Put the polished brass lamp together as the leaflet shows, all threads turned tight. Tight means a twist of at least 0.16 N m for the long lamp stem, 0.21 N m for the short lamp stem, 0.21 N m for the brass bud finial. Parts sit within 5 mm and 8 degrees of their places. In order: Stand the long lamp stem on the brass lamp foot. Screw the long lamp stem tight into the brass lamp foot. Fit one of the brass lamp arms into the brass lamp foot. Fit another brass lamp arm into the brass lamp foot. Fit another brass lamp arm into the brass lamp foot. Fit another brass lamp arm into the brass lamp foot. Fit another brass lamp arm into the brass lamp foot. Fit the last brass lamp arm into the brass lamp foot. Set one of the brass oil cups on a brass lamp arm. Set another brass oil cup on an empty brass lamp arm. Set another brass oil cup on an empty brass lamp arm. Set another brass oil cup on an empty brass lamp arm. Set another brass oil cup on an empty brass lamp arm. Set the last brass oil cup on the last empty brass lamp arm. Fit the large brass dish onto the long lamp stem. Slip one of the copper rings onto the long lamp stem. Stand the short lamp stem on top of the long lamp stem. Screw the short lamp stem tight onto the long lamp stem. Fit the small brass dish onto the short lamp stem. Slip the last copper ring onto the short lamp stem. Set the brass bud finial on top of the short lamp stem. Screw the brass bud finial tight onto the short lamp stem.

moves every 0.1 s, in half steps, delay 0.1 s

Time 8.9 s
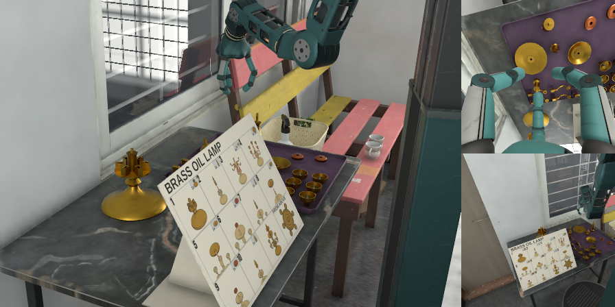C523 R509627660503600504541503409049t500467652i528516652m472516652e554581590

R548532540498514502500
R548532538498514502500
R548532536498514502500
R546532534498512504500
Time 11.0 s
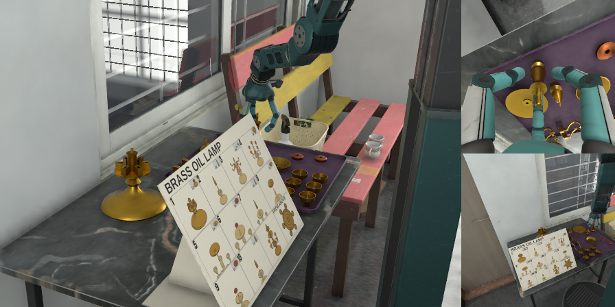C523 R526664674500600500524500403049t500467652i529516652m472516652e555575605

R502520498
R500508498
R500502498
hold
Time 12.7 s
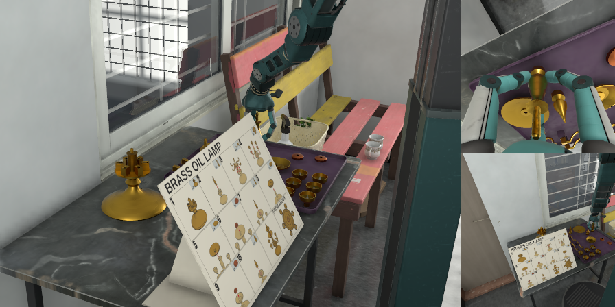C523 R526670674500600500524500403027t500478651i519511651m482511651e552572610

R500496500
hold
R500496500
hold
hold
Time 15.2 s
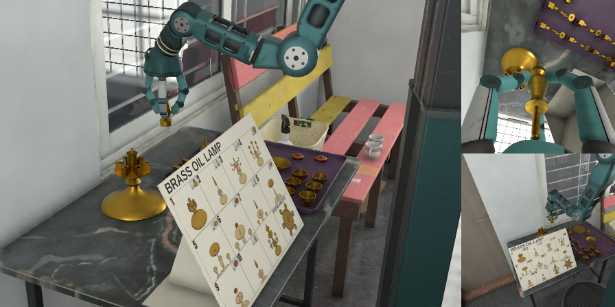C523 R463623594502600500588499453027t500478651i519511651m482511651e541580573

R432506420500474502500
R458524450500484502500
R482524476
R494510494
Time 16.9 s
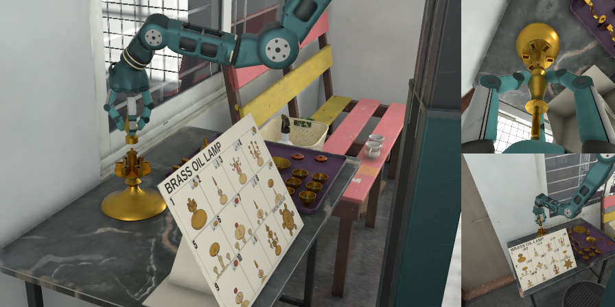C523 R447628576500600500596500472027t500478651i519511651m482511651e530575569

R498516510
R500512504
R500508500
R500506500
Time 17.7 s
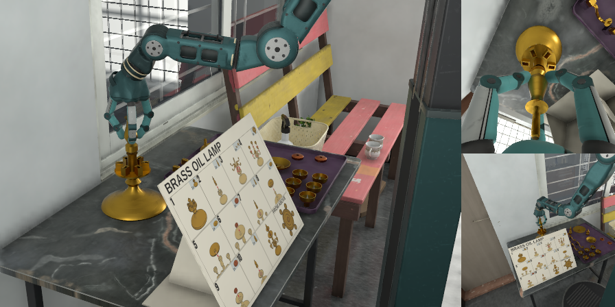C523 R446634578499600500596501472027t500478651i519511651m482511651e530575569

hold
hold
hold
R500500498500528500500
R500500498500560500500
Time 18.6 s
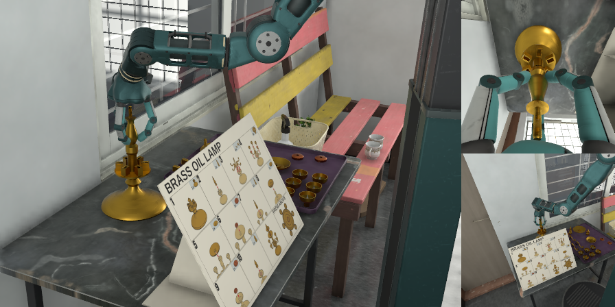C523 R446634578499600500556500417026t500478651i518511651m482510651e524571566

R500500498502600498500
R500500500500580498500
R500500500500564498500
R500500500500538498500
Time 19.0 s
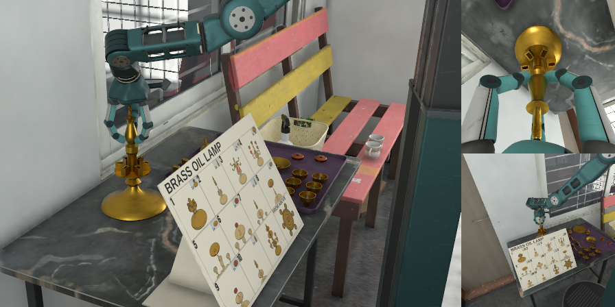C523 R446635578499600501490501401026t500478651i518511651m482510651e509558563

hold
hold
Rt500529483i466479474m534479473
R502500500t500515493i482489490m518489490
R504498500t500499500i499500500m501500500
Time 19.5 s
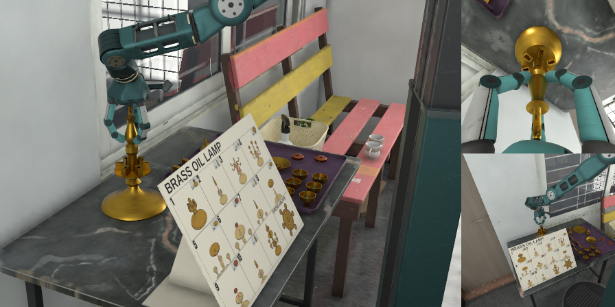C523 R446634578500600501479501402026t500478651i518511651m482510651e503551563

Ri501500500m499500500
R502500500500498500500t500499500i501500500
Rt500499500i501501500m499500500
R502500500498496500500
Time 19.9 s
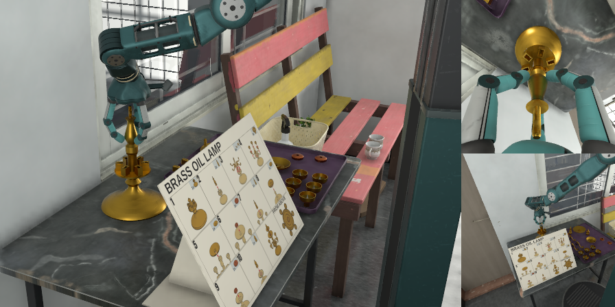C523 R446634578500600501480501402031t500475651i520512651m479512652e505553563

R502500502486480502500m500500499
R500496506472464502500
R500494506464438498500t500500499
R498494506462410494500t500501500
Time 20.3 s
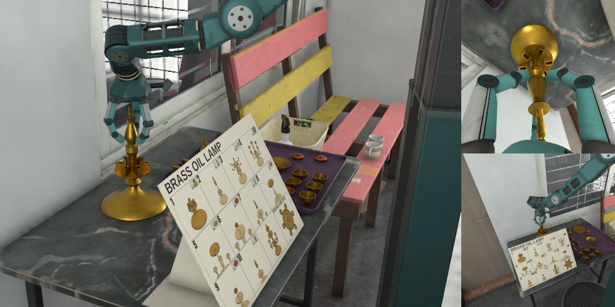C523 R447634578500600490494490401033t500474651i521512652m478512651e510559567

R496498504472394494500
R494498500488390498500t500501500
R494500498498398500500t500501499
R496500496500410502500
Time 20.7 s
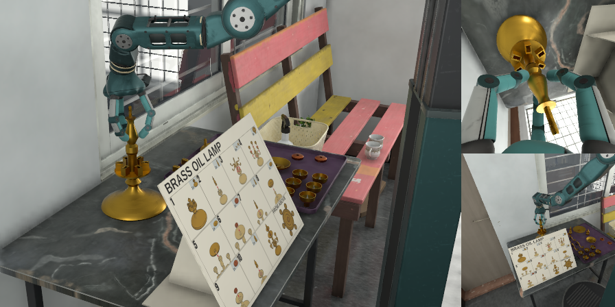C523 R446633578518596477560471425033t500475651i521512652m479512651e511560572

R500498498500440502500
hold
R500500502500496500500
Rt500501500
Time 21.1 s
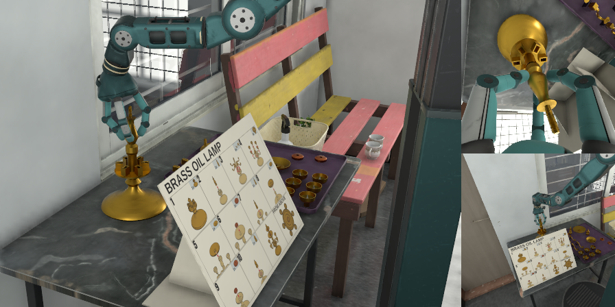C523 R446633578526596488587472459033t500475651i521512652m479512651e511560572

hold
Rt500497502i501500501m498501502
Rt500501502i497498501m501499502
hold
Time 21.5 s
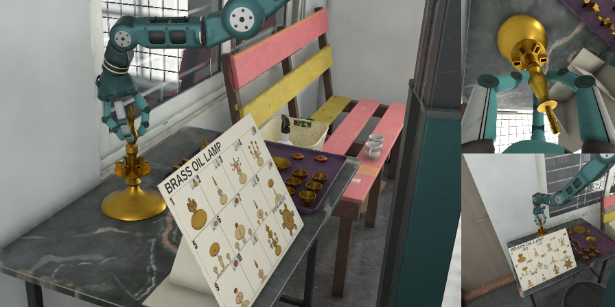C523 R446633578526596488586471459034t500475651i521512652m478512651e511560572

R502500500500502500500t500504500i496498500m504498500
R500500500500504500500t500505500i499500500m505497500
R502500500500536500500t500504499i496497498m504498498
R504500502500580500500t500507497i491495496m508495496
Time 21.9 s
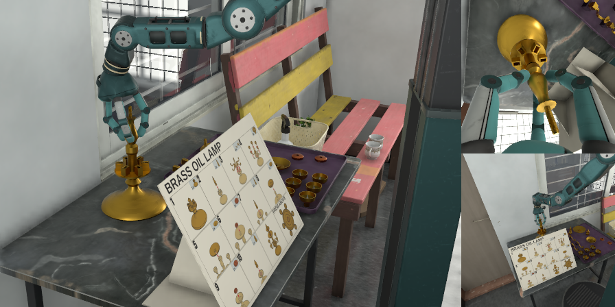C523 R446633578526596487586471457030t500476653i520511653m480511653e511560572

R506502502500608500500t500510496i487492494m511494494
R506500502500618500500t500511495i487492494m512493494
R506500502500620498500t500512495i486492493m513492493
R506500500500620498500t500513494i485491492m515491492
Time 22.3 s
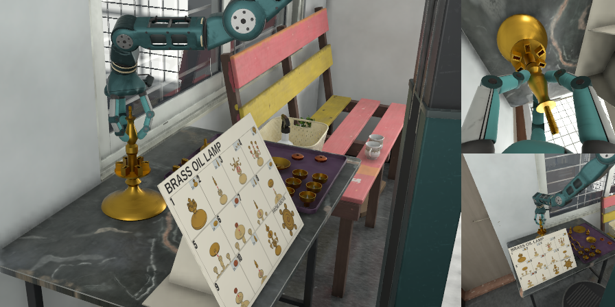C523 R446633578510596473537471412027t500477653i518510652m481511652e512561572

R506500500500618498500
R506500498500618498500
R506498498500620498500i485491492
R506498496500620498500
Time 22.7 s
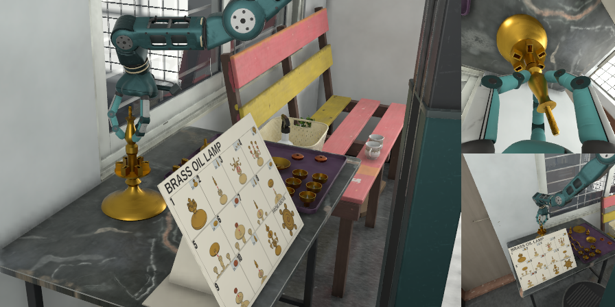C523 R447633578486596474454471416027t500477652i518510652m481511652e512561572

R504500496500618498500
R504500496500618498500
R504498494500618500500
R502500494500618500500
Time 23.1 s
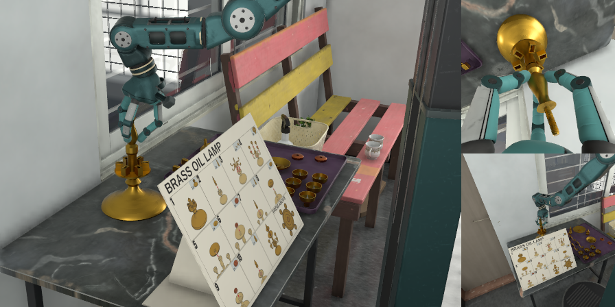C523 R447633578472596495406471483027t500477652i518510652m481511652e511560572

R502500494498618500500
R500498496498620500500
R500500496498620500500
R498500496498620500500
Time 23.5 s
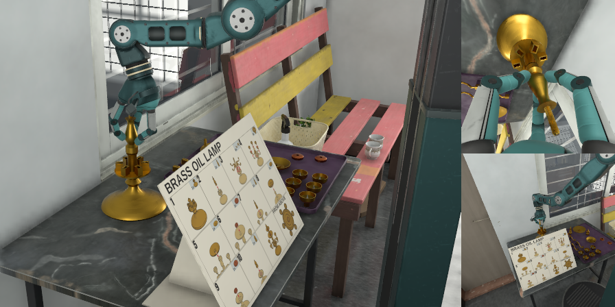C523 R447633578478596519427471562027t500477652i518510652m482511652e511560572

R498500496498620502500
R498500498498620502500
R498498498500620502500
R496498500500620502500
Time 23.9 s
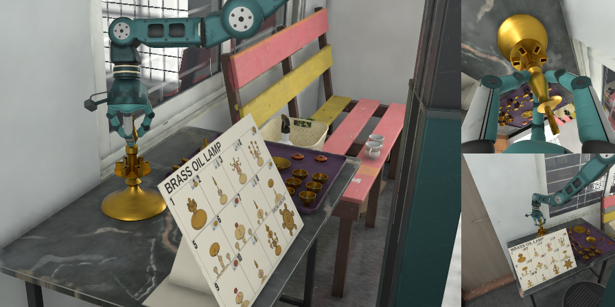C523 R446633578501596529502471596027t500477652i518511652m482510652e511560572

R496500500500620502500
R498500502500620502500
R498498502500618502500
R498500502502616502500
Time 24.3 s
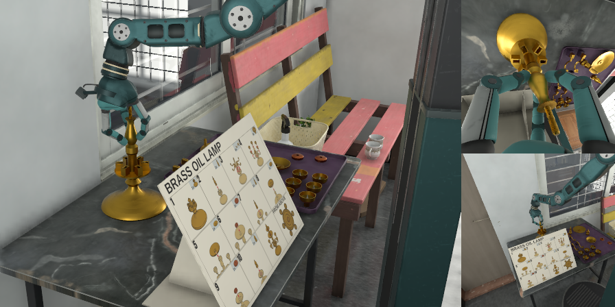C523 R446633578524596517576470558027t500477652i518510652m482510652e510560572

R498500502502584504500t500514494i485490492m513492493
R498498500502536504500
R498498498502508502500i485490492
Rt500513494i485490492m513492493
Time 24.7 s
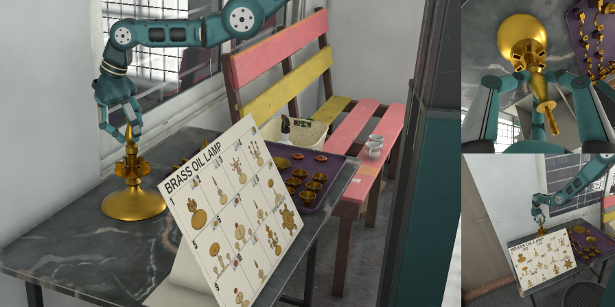C523 R446633578529596501596471506027t500477652i518510652m482510652e511560572

Rt500512495i487491493m512492494
Rt500505498i494496497m506497497
R498498500500498502500t500499500i500500501m499500500
Rt500499500i501500500
R498500500500496502500t500499500i501501500m499501500
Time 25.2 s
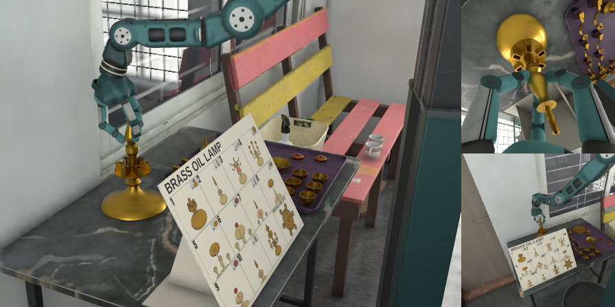C523 R446633578529596501596471506028t500476652i519511652m481511652e511560572

R500500498500464500500t500498500i502501500m498501500
R500500496500418500500t500496500i503502500m497502500
R500500496500390502500t500496499i505503499m495503500
R502500496500382502500t500498500i504502500
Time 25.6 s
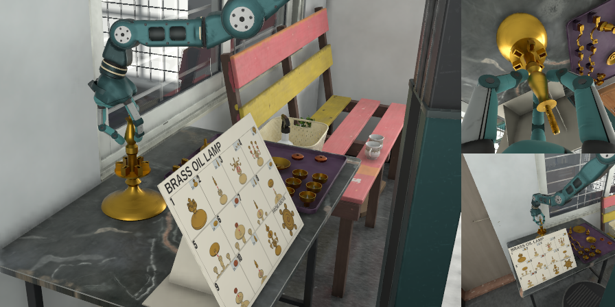C523 R446633578528596509590471533034t500473653i521512653m479512652e511560572

R504500498500380500500
R504498498500380500500
R502498500500382500500
R504500502500382500500
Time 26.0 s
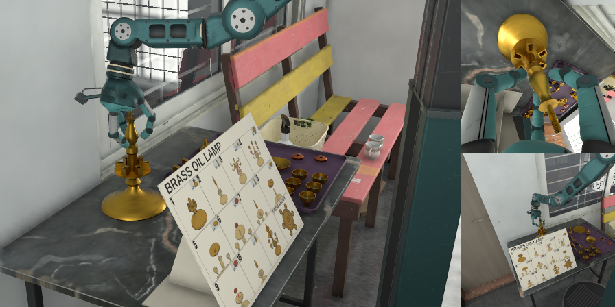C523 R447633577509596527531471591041t500471653i525514653m475514652e511561572

R504500502500382498500
R504500502500382498500
R502500502500380500500
R502500504500380500500
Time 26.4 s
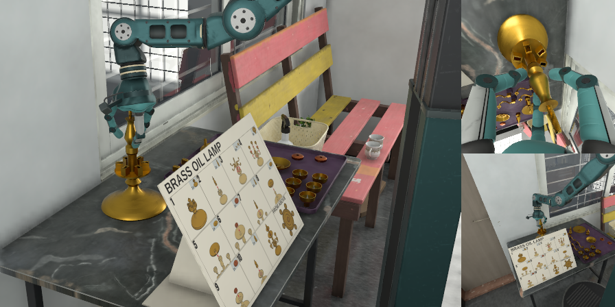C523 R447633578485596525449471581041t500471653i525514653m475514652e511561572

R502500504500382498500
R500498504500382498500
R500500504500380498500
R500500504500382500500
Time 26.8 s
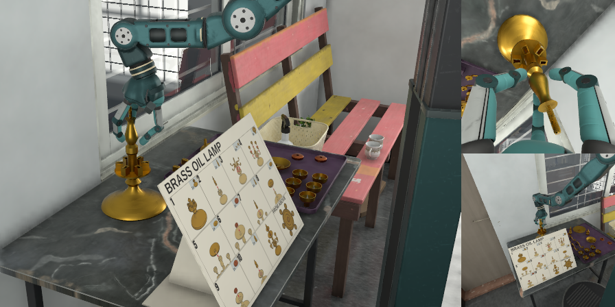C523 R447633578471596503405471512041t500471653i525514653m475514652e511560572

R498500502500382500500
R498500502502380500500
R496500502502380500500
R496500500500382500500
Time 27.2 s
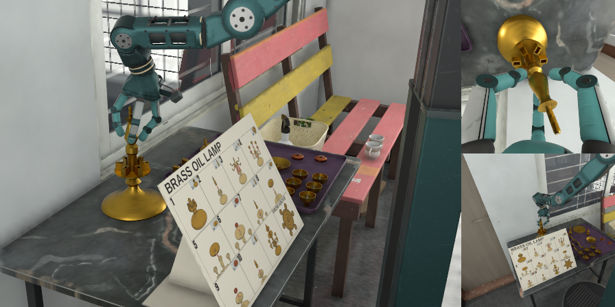C523 R447633578479596480431471433041t500471653i525514653m475514652e511560572

R496500500500382500500
R496500500500382502500
R496500500500382502500
R496500498502380500500
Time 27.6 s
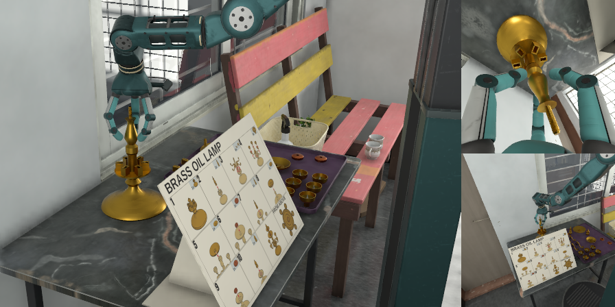C523 R446633578503596471508471405041t500471653i525514653m475514652e511560573

R496500496502380500500
R498500496500384502500
R498500500500418502500
R500500502500466502500
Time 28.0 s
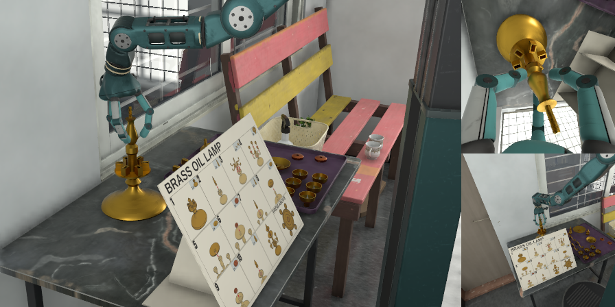C523 R446633578524596484579471446041t500471653i525514653m475514652e511560572

hold
hold
Rt500501500i499499500
Rt500505500i495497500m505497501
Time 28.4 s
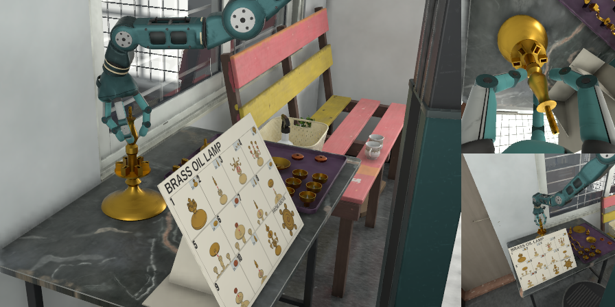C523 R446633578525596488587472459041t500471653i525514653m475514652e511561572

Rt500505500m508495501
R500500500500510500500t500505500i495497500m504498500
R502500500500550500500t500505500i495497500m505497500
R504500502500592498500t500502499i497498499m504498498
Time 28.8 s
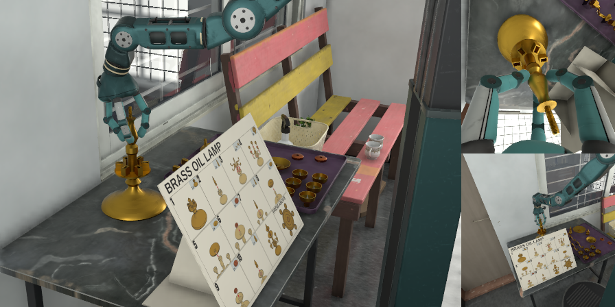C523 R446633578524596486583472452031t500476653i520512653m480511653e511561572

R506500504500612498500t500506497i493496496m509495496
R506500504500618500500t500510495i489493493m513492493
R506500502500620500500t500513494i486492492m517490491
R506498502500620500500t500513494i485492492
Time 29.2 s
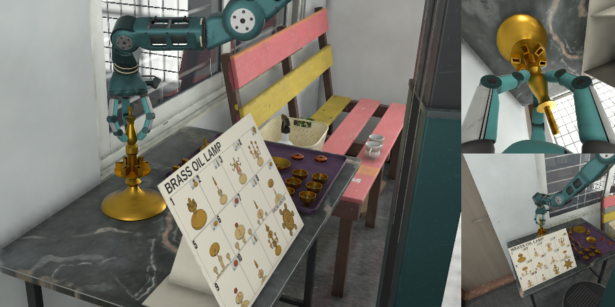C523 R446634578505596471521471407027t500477652i518511652m482511652e512561572

R506498500500618498500i486492493
R506498498500618498500
R506498498500620498500
R506498496500618498500
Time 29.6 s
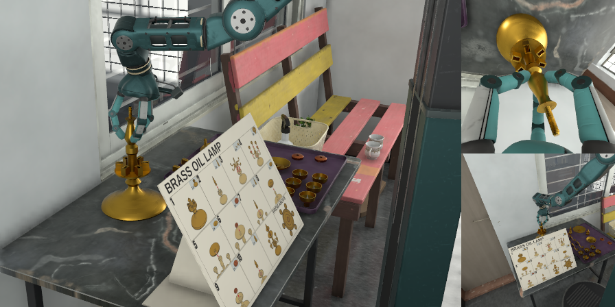C523 R446634578481596478440471425027t500477652i518510652m482510652e512561572

R506498496500618498500
R504498494498620498500
R504498494498620498500
R502498494498618500500
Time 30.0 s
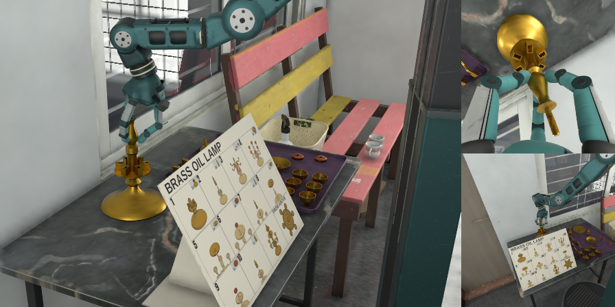C523 R447634578471596501404471500027t500477652i518511652m482510652e511561572

R500498494498618500500
R500498494498620500500
R498498494498620500500
R498498496498620502500
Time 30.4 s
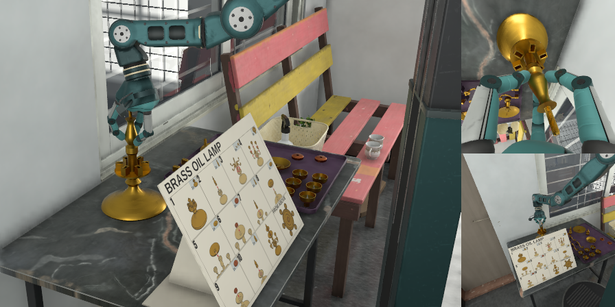C523 R447634578482596523439471574027t500477652i518511652m482510652e511560572

R496498496498620502500
R496498496498620502500
R496498498498620502500
R496498500500620504500
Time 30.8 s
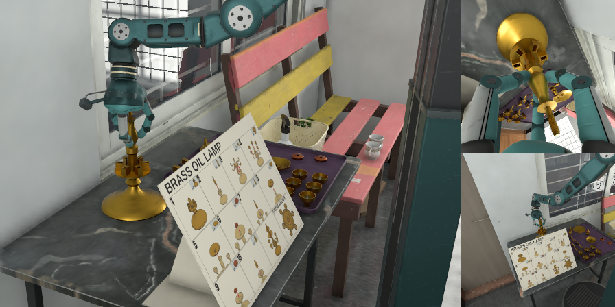C523 R447634578507596529519471594027t500477652i519511652m482510652e510559572

R496498500500620504500
R496498502500620504500
R496498504500618502500
R496498504500610502500
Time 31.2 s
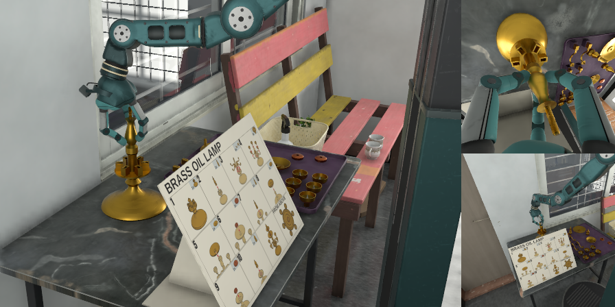C523 R446634578527596513585470544027t500477652i518511652m483510652e511560572

R496498502502570504500i486491493m515490492
R498498500502526504500i486491493m515490492
Ri486491493m515490492
Ri486491493m515490492
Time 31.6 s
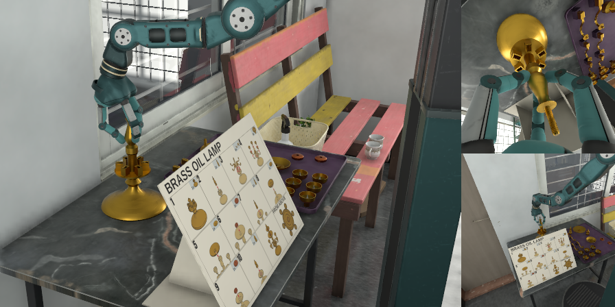C523 R446634578529596501596471505027t500477652i518511652m482510652e511560572

Rt500510496i490493495m511492494
Rt500503499i496498499m504497499
R498498500500498500500t500499500i501500500m499500500
Rt500499500
R500500500500490500500t500498500i501501500m499501500
R500500498500450500500t500498500i502501500m498501500
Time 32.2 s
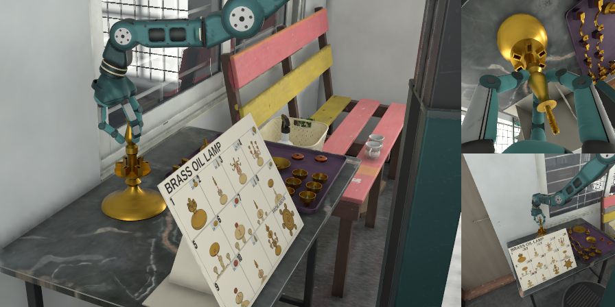C523 R446634578529596501596471506030t500475652i520512652m481511653e511560572

R502500496500408500500t500496499i503502499m497502499
R502500494500388500500t500498499
R504500496500382500500t500499500i503502500m496502500
R504500498500380500500
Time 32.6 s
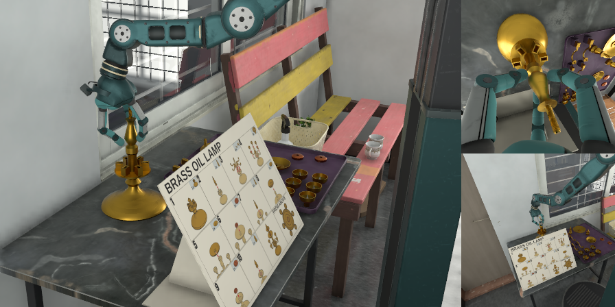C523 R446634578524596517577471557036t500472652i522513652m478512652e511560572

R504500500498380500500
R504500500498382500500
R504500502500382500500
R504500502500382500500t500499500
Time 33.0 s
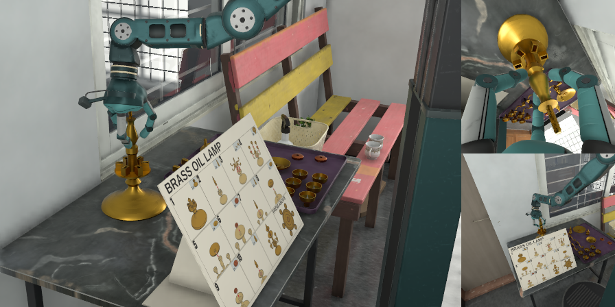C523 R447634577501596529504471596040t500472652i524514652m476514652e511560572

R504500502500382498500
R504500502500382498500
R502498502500380500500
R502500504500380500500
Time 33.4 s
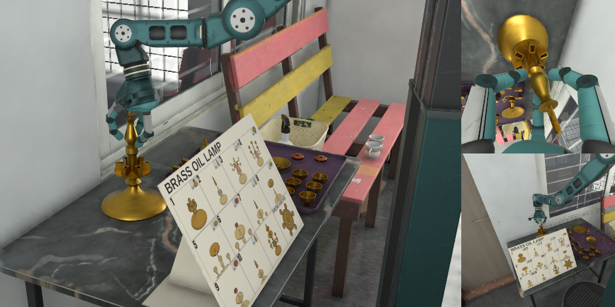C523 R447634578478596519428471564040t500471652i524514652m476514652e511560572

R502500504500382498500
R500500504500382498500
R498500504500382500500
R498500502502380500500
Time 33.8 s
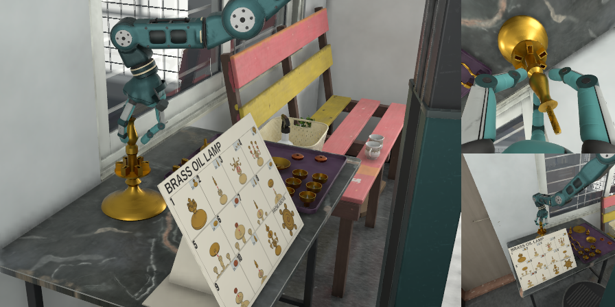C523 R447634578472596495406471484040t500471652i524514652m476514652e511560572

R496500502502380500500
R496500502500382500500
R496500502500382500500
R496500500500382500500
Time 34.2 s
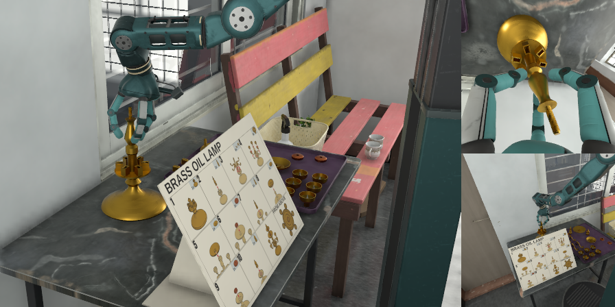C523 R447634578486596475453471417040t500471652i524514652m476514652e511560573

R496500498500380502500
R496498498500380502500
R496500498502382502500
R496500496500382502500
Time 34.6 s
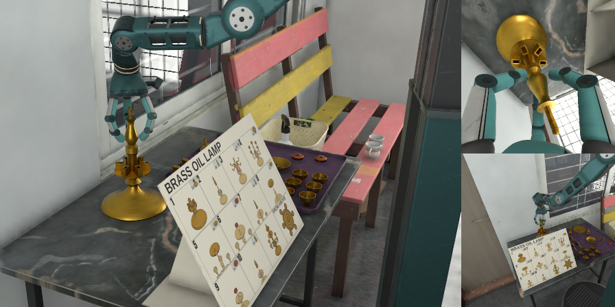C523 R446634578511596473535471411040t500471652i524514652m476514652e511560572

R498500496500390500500
R498500500500432502500
R500500502500476502500
hold
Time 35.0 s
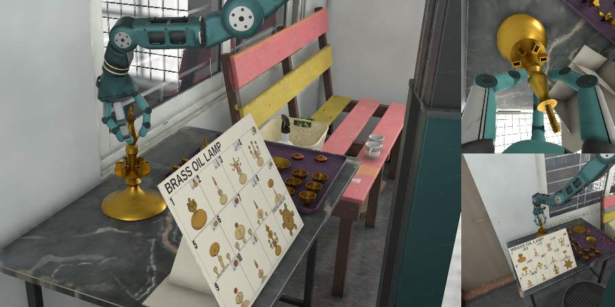C523 R446634578526596487586471458040t500471652i524514652m476514652e511560572

hold
hold
hold
Rt500505500i496498500m504497500
Rt500510500i492495500
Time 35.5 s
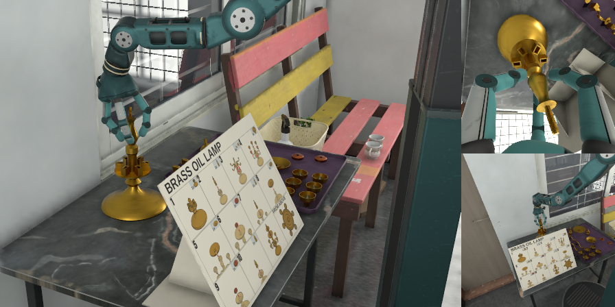C523 R446634578525596487587472459040t500471652i524514652m476514652e511560572

R500500500500502500500i496498500m504497500
R500500500500510500500t500499500i496498500m505497500
R504500500500550498500t500501499i499499499m501499499
R506500502500592498500t500507498i492495497m507496497
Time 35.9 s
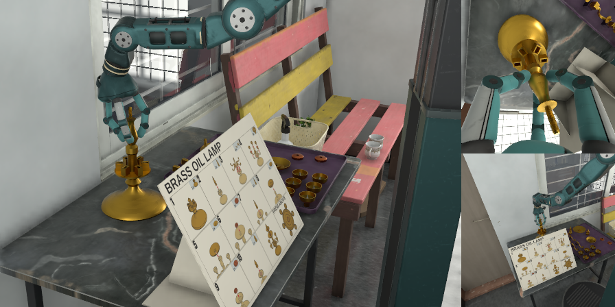C523 R446634578525596487585472456030t500477653i520512653m480512653e511560572

R504500504500612500500t500513495i488493494m511494494
R504500502502618500500t500516493i485491492m515491492
R506500502502620500500
R506500500500620500500i486491493
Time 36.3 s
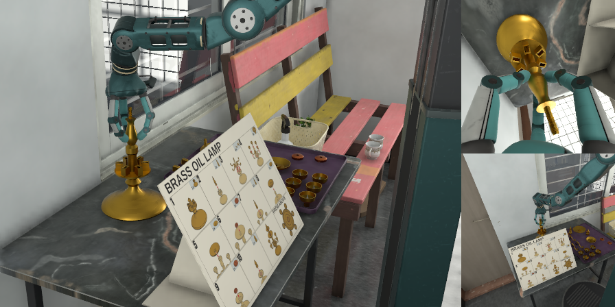C523 R446634578509596473531471409027t500477652i518510651m481511652e511561572

R506498500500620500500t500514494i486491493m514491493
R506498498500618498500i486491493m514491493
R506498498500618498500
R504498496500620498500
